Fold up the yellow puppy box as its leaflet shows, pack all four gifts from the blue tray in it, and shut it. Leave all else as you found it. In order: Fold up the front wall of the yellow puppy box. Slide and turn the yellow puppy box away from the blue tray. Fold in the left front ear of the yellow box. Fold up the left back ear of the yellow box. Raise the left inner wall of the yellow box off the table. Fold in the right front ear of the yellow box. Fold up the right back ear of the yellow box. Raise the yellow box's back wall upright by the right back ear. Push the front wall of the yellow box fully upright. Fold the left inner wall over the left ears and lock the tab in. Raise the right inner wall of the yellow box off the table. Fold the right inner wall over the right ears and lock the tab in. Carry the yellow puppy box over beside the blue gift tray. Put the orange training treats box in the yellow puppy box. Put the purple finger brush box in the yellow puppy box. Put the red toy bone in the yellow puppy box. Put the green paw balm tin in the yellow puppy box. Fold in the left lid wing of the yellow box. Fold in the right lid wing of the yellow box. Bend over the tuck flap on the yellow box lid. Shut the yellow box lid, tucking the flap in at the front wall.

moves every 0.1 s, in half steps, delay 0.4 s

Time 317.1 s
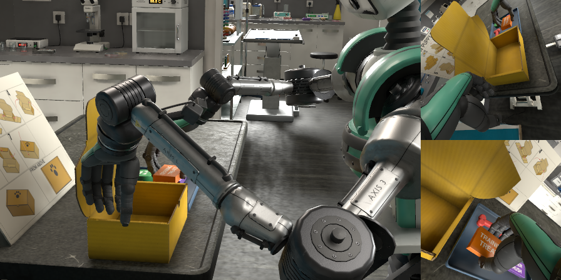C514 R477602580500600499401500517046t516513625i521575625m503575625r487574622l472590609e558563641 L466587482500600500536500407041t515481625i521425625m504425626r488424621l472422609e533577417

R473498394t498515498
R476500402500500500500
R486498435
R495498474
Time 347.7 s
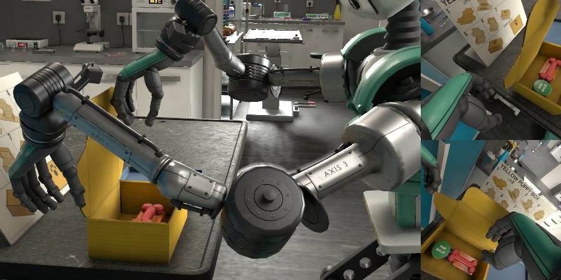C514 R465561538500600500401500512024t515526624i521566625m504566625r487567622l473569609e522553604 L443583484538590520578480441041t515481625i521425625m504425626r488424621l472422609e515570434

R431500510 L465500528502476484500
L475508557501484490500
L496510585500492496500
L515504595
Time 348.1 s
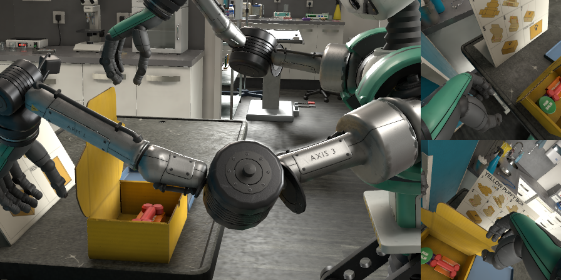C514 R456546547500600500401500512024t515527624i521566625m504567625r487567622l473569609e523538608 L434581486547583532585468458041t515481625i521425625m504425626r488424621l472422609e509563441

L518500566
hold
L500500500
hold
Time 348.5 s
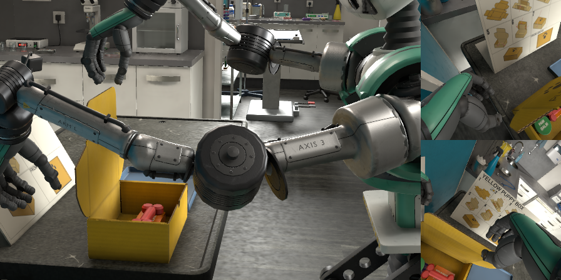C514 R450546548500600500401500512024t515527625i521566625m504567625r487567622l473569609e522536605 L431582498549579537586462466041t515481625i521425625m504425626r488424621l472422609e506560450

hold
R498530504t500505500i500496500m500496500r500495500l500495500 L498498500
R495560507 L494498501
R495582507i500496500m500496500r500496500l500496500
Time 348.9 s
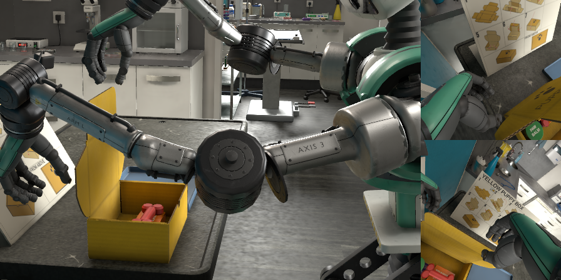C514 R450546548500600500401500512024t515527625i521566625m504567625r487567622l473569609e522537605 L432582504549579537586463466041t515481625i521425625m504425626r488424621l472422609e506562452

R496580504t500503499i500499500m501500500
R502580502t501510497i500496499m500498499
R504576500t500502499i500499500m500499500 L506498497502500502500
R504564500t500507498i500496499m500498500e508528513 L533496492505498505500
